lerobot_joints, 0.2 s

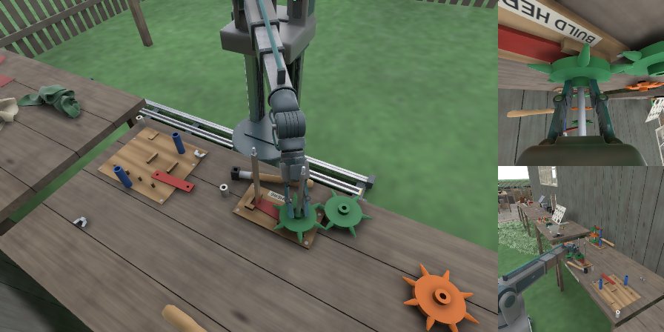R joints -37 83 118 148 -2 -38 3, 757 527 825, 58 41 -71, -58 82 0, 27. Torso joints 583. Base. Camera 1124 645 1465, -53 -38 -76, -51 86 -7
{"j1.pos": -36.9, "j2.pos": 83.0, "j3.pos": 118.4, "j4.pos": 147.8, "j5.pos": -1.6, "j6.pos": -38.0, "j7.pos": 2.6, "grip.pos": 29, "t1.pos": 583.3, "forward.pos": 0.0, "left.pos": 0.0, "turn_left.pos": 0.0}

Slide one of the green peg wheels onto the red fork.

{"j1.pos": -36.9, "j2.pos": 83.0, "j3.pos": 118.5, "j4.pos": 147.9, "j5.pos": -1.6, "j6.pos": -38.0, "j7.pos": 2.6, "grip.pos": 52, "t1.pos": 583.2, "forward.pos": 0.0, "left.pos": 0.0, "turn_left.pos": 0.0}
